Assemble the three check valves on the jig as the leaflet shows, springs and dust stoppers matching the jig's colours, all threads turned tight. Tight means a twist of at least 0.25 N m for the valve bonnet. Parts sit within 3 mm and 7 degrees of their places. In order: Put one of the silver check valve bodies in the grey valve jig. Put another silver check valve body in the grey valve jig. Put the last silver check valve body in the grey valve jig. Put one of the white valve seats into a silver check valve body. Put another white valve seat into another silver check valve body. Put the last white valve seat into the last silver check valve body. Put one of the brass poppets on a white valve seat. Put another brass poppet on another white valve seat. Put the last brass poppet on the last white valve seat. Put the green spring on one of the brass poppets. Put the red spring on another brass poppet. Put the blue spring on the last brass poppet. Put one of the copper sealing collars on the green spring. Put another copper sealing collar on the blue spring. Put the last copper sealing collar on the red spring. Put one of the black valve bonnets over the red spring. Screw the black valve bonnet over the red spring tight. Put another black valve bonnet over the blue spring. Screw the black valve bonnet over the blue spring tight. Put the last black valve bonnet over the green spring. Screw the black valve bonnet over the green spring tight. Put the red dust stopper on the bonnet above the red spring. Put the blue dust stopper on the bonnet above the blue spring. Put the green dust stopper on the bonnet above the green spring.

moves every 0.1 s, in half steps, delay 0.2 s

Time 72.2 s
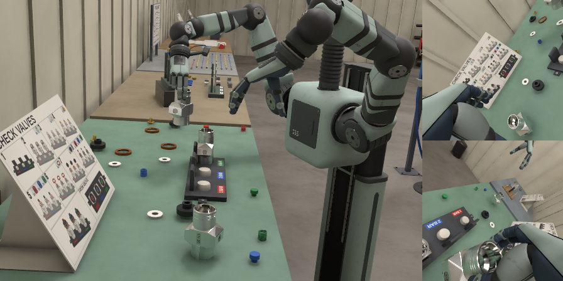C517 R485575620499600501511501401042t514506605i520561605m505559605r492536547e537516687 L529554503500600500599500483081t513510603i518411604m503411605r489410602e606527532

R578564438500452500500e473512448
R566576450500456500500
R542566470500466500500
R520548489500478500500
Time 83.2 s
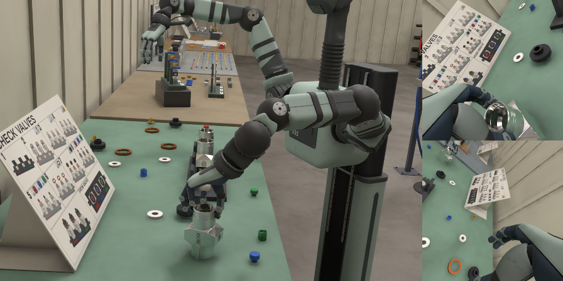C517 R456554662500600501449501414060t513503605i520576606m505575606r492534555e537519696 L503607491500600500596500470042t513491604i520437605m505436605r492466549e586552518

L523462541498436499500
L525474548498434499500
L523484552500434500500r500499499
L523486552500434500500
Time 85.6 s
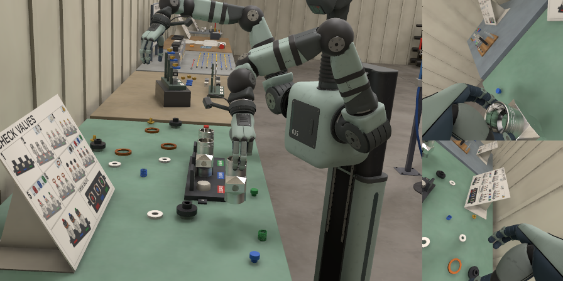C517 R456554662500600501449501414060t513503605i520576606m505575606r492534555e537519696 L522594532500600500491500600042t513491604i520437605m505436605r492464547e578520561

B498453499
B497448499
B497446499
B497447500
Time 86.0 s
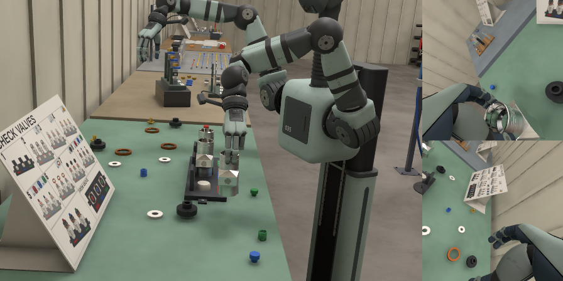C517 R450554676500600501449501414060t513503605i520576606m505575606r492534555e531519711 L516594546500600500491500600042t513491604i520437605m505436605r492464547e573520576

B497453500
B498462500
B498472499
B499485500
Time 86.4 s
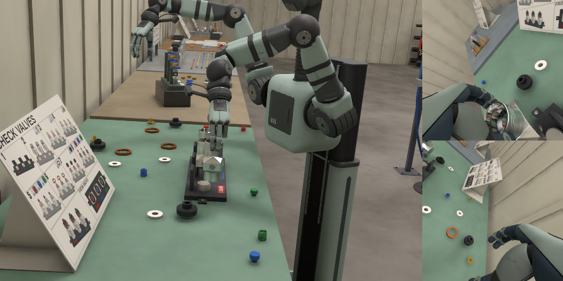C517 R441555699500600500449500414060t513503605i520576606m505575606r492534555e523519732 L507593568500600500491501600042t513491604i520437605m505436605r492464547e564520597

hold
hold
hold
hold
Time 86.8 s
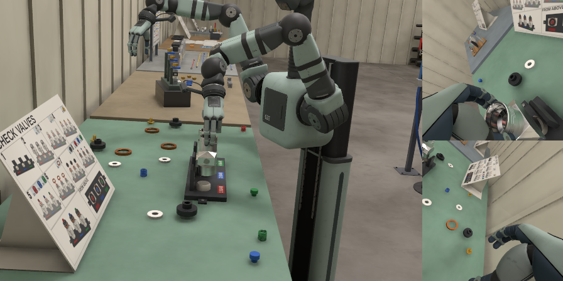C517 R439555706500600500449500414060t513503605i520576606m505575606r492534555e520518739 L505594575500600500491500600042t513491604i520437605m505436605r492464547e561520604

Lt502481498r500499500
hold
hold
hold
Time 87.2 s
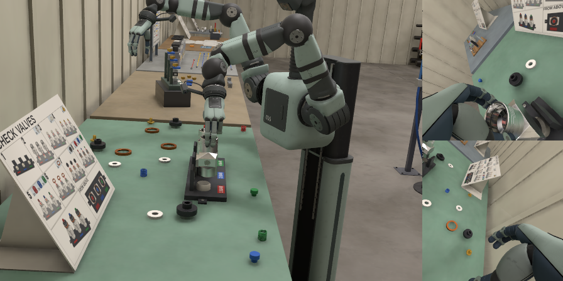C517 R439555705500600500449500414060t513503605i520576606m505575606r492534555e520519739 L505594575500600500491500600042t513491604i520437605m505436605r492464547e561520604

L501510494e491504505
L497522492e488506508
L496528494e484508502
L498528495e483510495
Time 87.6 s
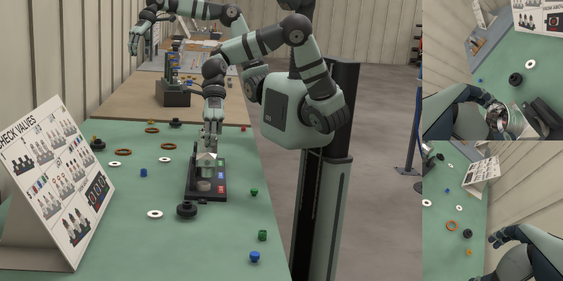C517 R439554705500600501449500414060t513503605i520576606m505575606r492534555e520519739 L505595574500600500491500600042t514491605i520437605m505436605r492463547e561520604

L499526497
L501520498
L503520499
L503514499
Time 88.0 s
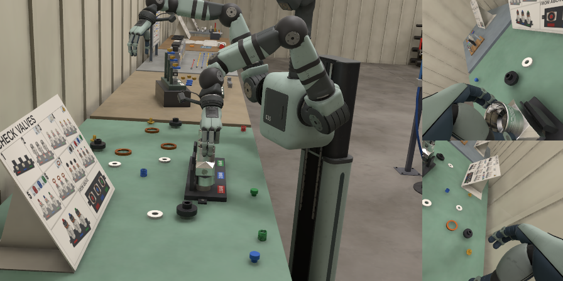C517 R439555705500600500449500414060t513503605i520576606m505575606r492534555e520519739 L503601573500600500491500600042t513491605i520437605m505436605r492463547e558522604

L504506500
L504500500
hold
L503500497
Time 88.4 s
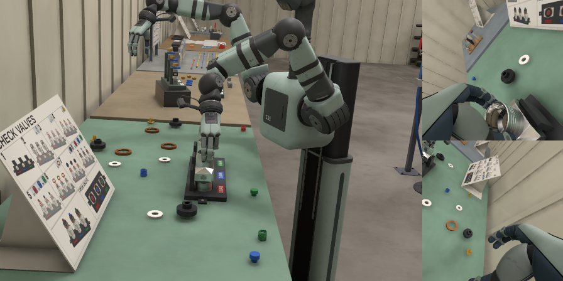C517 R439555705500600500449500414060t513503605i520576606m505575606r492534555e520519739 L503604573500600500492500600042t514491605i520437605m505436605r492463547e557523603

L503502497t500486498i499507499m500507498
Lt500495500i500502500m500502500
Lt500501500i500499500m500499500
hold
Li500499500m500499500
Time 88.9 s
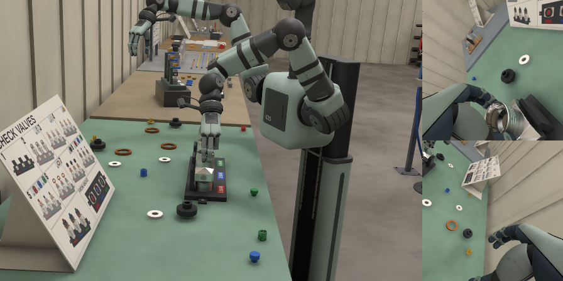C517 R439555705500600500449500414060t513503605i520576606m505575606r492534555e520519739 L503604573500600500491500600044t514493604i520436605m506436605r492463547e557523603

Lt500501500i500499500m500499500
Lt500502500i500497500m500497500
Lt499506500i500492500m500491500r500501502
Lt499506500i500490500m500490500r500502505
Lt499503500r500502506
Lt499499500r500502505
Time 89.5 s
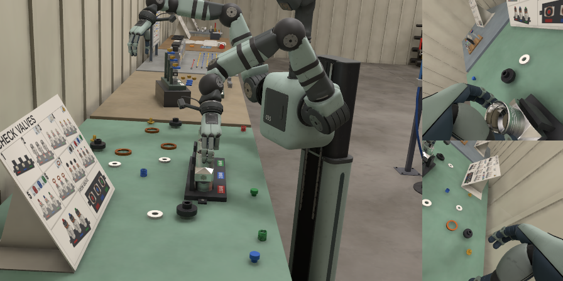C517 R439555705500600500449500414060t513503605i520576606m505575606r492534555e520519739 L503605573500600500491500600052t514496605i520432605m506432605r492464547e557523603

Lr500501504
L502496501t500498500
L503482499r500500502
L500466496t500499500
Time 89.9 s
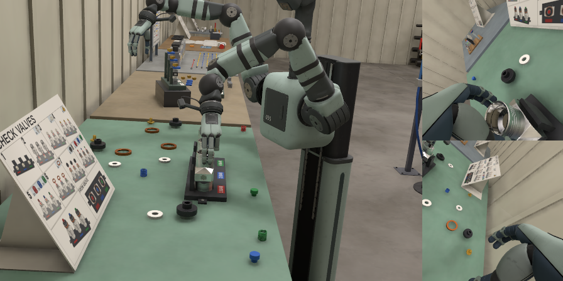C517 R439555705500600500449500414060t513503605i520576606m505575606r492534555e520519739 L503605573500600500491500600061t513499605i520424605m506424605r492466554e557523603

L486452478500512500500
L468448458502526501500t500499500i500502500m500502500
L450470434502534501500t500495500i500505500m500505500
L437500420500538500500
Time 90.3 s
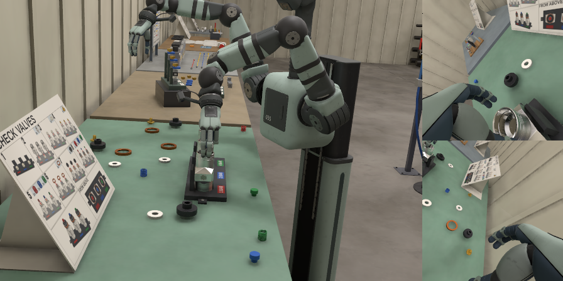C517 R439555705500600500449500414060t513503605i520576606m505575606r492534555e520519739 L502598571500600500495500600061t513498605i520424605m506424605r492466555e559522604

L432526415499538502500t500495500i500505500m500504500
L435542419499540502500t500499500i500501500m500501500
L442556424499540502500t500494500i499503500m500503500r500500499
L446566428499540502500t500499500i500501500m500501500r500499500
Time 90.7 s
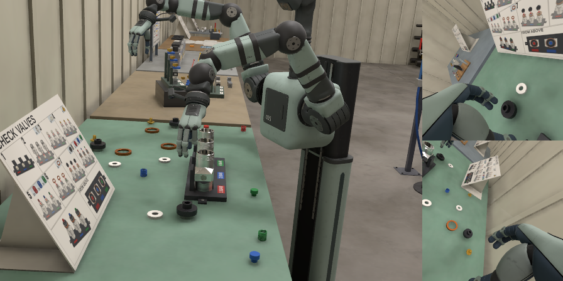C517 R439555705500600500449500414060t513503605i520576606m505575606r492534555e520519739 L488596556500600500522500598051t513493605i520429605m506429605r492466555e556526597

L453576438501538503500t500498500i500502500m500502500r500499500
L461580450501536503500t500501500i500499500m499500500r500500501
L475566467499528502500m500500499
L489546484499518502500i500499500m500499500
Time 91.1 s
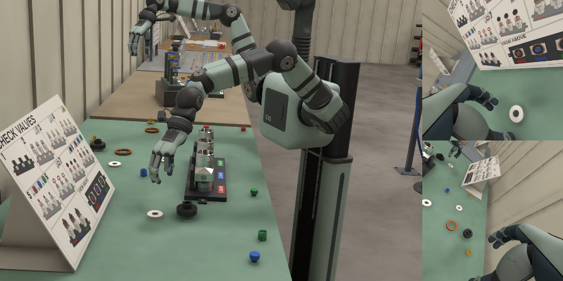C517 R439554705500600500449500414060t513503605i520576606m505575606r492534555e520518739 L476610540501600500550500587046t513490605i520431605m506431605r492466555e549538586

L497522497
hold
hold
Lm500501500
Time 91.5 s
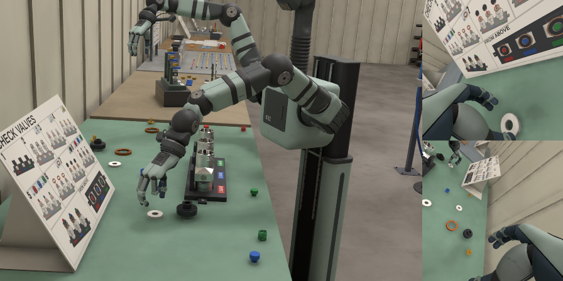C517 R439554705500600501449500414060t513503605i520576606m505575606r492534555e520518739 L472621535500600500562500578048t513491605i520431605m505430605r492466556e547545581

L503502499500502500500
L504510495
L508522492
L508534492499500502500
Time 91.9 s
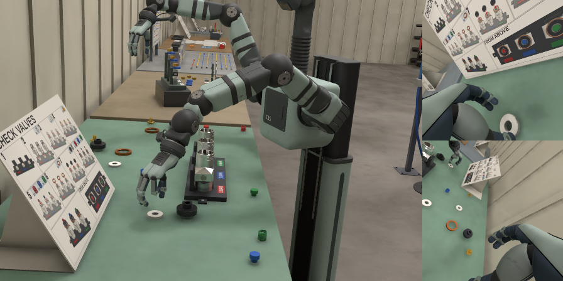C517 R439554705500600501449500414060t513503605i520576606m505575606r492534555e520518739 L472621535500600500563500578047t513491605i520431605m505431605r492466556e547545581

L507540494
L506530496
L504518500
L502506501
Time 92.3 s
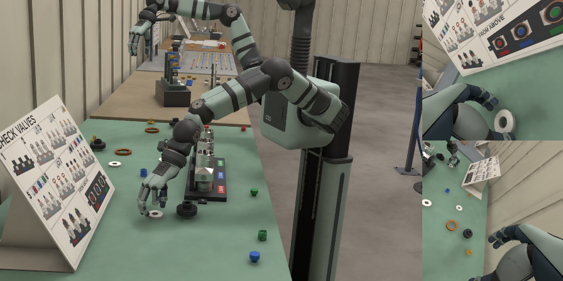C517 R439554705500600501449500414060t513503605i520576606m505575606r492534555e520518739 L473627534499600499563501578047t513491605i520431605m505431605r492466556e547549579

Lt500499500m500499500
hold
Lt500498500i500502500m500502500
Lt500495500i500505500m500505500
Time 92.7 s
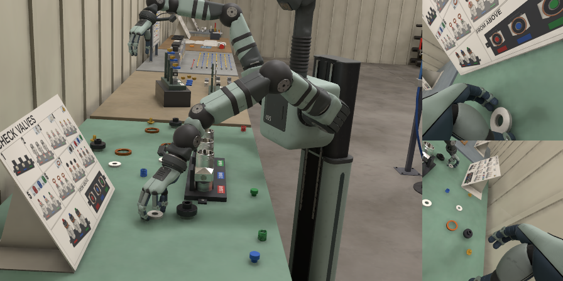C517 R439554705500600500449500414060t513503605i520576606m505575606r492534555e520518739 L473629533499600499563501578047t513491605i520431605m505431605r492466556e546550579

hold
Li500505500m500505500
Lt500495500i500505500m500505500
Li500505500m500505500
Li500505500m500505500
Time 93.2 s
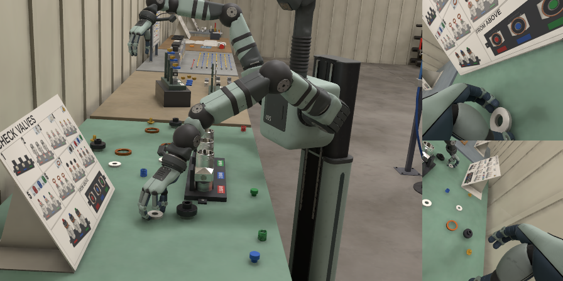C517 R439554705500600500449500414060t513503605i520576606m505575606r492534555e520519739 L473629534499600499563501578041t512489605i520435605m505436605r492466556e546550579

Lt500495500i500506500m500505500
Lt500499500i500506500m500499500
L504506502i500506500m500499500
Lt501495499i500502499m500502499r500500499
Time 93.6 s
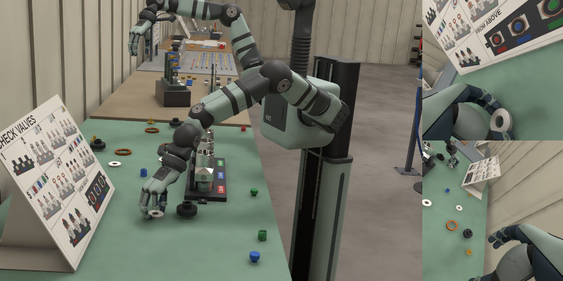C517 R439554705500600500449500414060t513503605i520576606m505575606r492534555e520519739 L472629533499600499563501578035t512489605i520441606m505440605r492466556e546550579

Lt501493499m500504499r500500498
Li499502499r500500497
hold
Lr500500498
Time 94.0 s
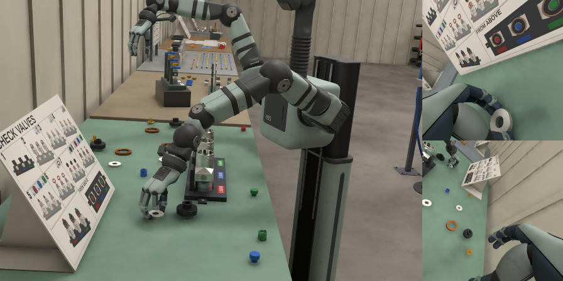C517 R439554705500600500449500414060t513503605i520576606m505575606r492534555e520519739 L473629534499600499563501578034t512489604i520443605m505441605r492466555e546550579

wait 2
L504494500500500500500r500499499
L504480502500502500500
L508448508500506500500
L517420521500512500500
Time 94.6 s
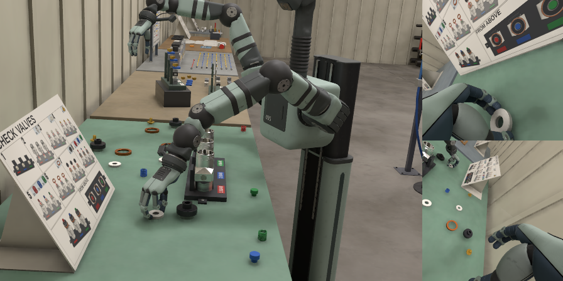C517 R439554705500600500449500414060t513503605i520576606m505575606r492534555e520519739 L473629534499600499563501578034t512488604i520443605m505441605r492466552e547549579

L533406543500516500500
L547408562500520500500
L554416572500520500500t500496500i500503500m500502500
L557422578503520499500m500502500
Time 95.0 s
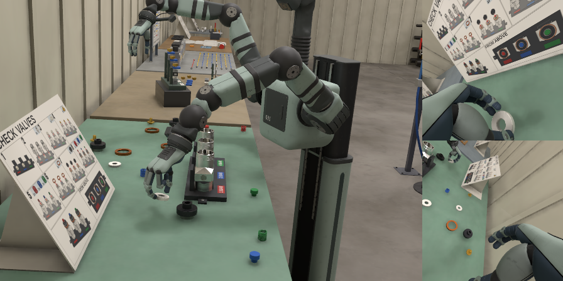C517 R439554705500600501449501414060t513503605i520576606m505575606r492534555e520518739 L476615538499600499569501572029t513485604i520444605m505442605r492465551e554538581

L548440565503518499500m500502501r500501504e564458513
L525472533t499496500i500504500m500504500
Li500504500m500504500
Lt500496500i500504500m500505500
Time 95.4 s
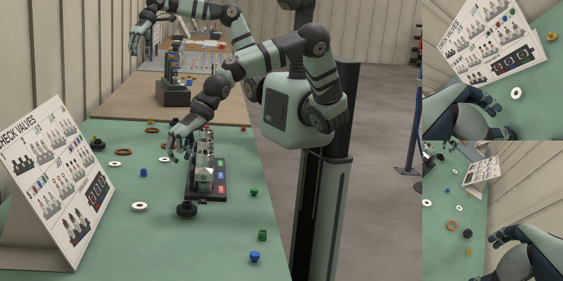C517 R439554705500600500449500414060t513503605i520576606m505575606r492534555e520519739 L488598554499600500579501561023t513482604i520447605m505445605r492465552e571524585

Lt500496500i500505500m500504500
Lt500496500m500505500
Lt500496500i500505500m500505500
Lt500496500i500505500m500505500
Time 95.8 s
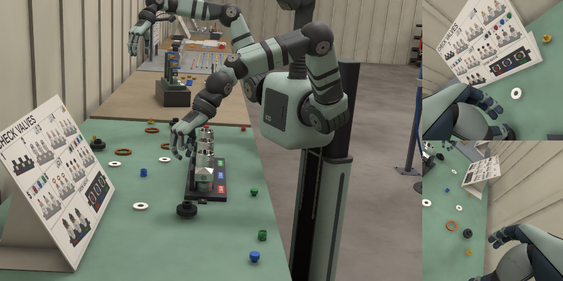C517 R439555705500600501449501414060t513503605i520576606m505575606r492534555e520519739 L488598555499600500579501561014t513477604i520451605m505450605r492466555e572524585

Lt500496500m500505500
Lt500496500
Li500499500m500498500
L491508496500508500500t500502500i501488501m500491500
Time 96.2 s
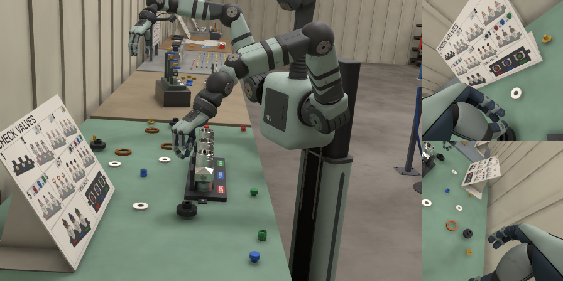C517 R439554705500600500449500414060t513503605i520576606m505575606r492534555e520519739 L488598555499600500579501561004t513473604i520457606m505456605r492466555e572524585

L476520489500522500500t500506500i500486500m500487500
L452538479500540500500t500510500i500485500m500487500
L429554468500558500500t500511500i500488499m500488500
L420564464500566500500t500512500i500489500m500488500
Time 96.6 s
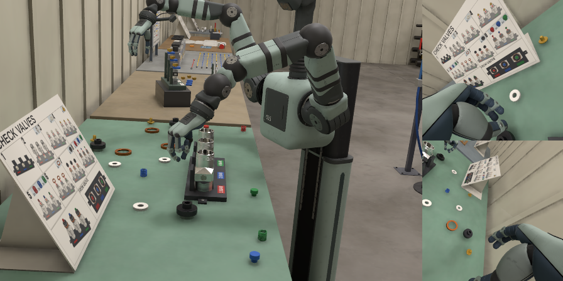C517 R439554705500600500449500414060t513503605i520576606m505575606r492534555e520519739 L485600554499600500584500554011t513473604i520449606m505450605r492466555e570526583

L421568465500566500500t500511500i500490500m500489500
L440560473499558502500
L463548486501542503500
L484528493501524503500
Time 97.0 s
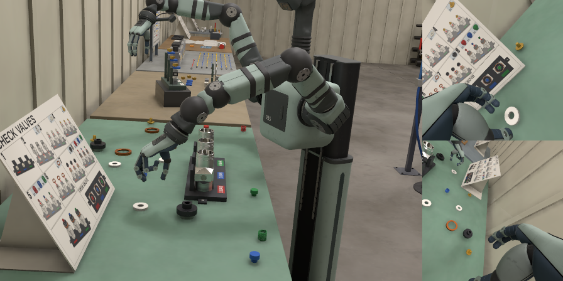C517 R439555705500600501449501414060t513503605i520576606m505575606r492534555e520519739 L468613547501600500599499511039t513486604i520435606m505435605r492466555e556543575

L496510498499510502500
hold
hold
L504502502
